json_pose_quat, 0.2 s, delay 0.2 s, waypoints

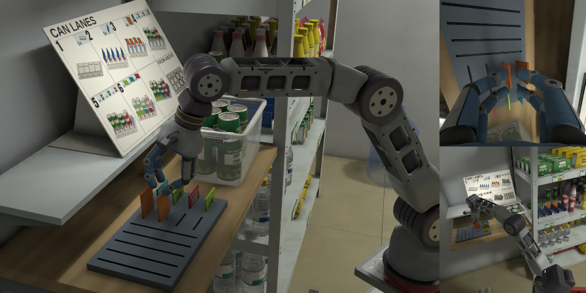R 912 -316 97, 28 -24 -93, 40 -85 34, 14, tips 19 -15 146, 18 15 146, -18 15 147, -18 -15 147. Base. Camera 1387 407 600, -59 -68 -44, -75 66 -1
{"arm": {"position": [0.912, -0.316, 0.097], "rotation": [0.152, 0.956, 0.226, 0.110], "gripper": 0.014, "thumb": [0.019, -0.015, 0.146], "index": [0.018, 0.015, 0.146], "middle": [-0.018, 0.015, 0.147], "ring": [-0.018, -0.015, 0.147]}, "base": [0.000, 0.000, 0.000]}

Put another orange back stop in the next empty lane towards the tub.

{"arm": {"position": [0.912, -0.316, 0.087], "rotation": [0.152, 0.956, 0.226, 0.111], "middle": [-0.018, 0.015, 0.146], "ring": [-0.018, -0.015, 0.146]}}
